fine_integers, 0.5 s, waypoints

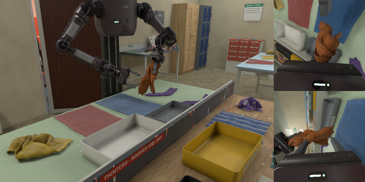R 387 -23 189, 79 53 -30, -18 -26 -95, 80. L 485 62 256, 26 -34 -90, -50 75 -43, 8. Base. Camera 1564 -671 562, -83 46 -31, 49 87 0
38665,-2299,18889,-17660,8080,-7448,7992,48519,6168,25617,-8562,27925,-6135,800,0,0,0

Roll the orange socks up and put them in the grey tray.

38622,-2287,18768,-19712,4908,-9685,7992,48616,6107,27339,-8591,27635,-6471,532,1,3,0
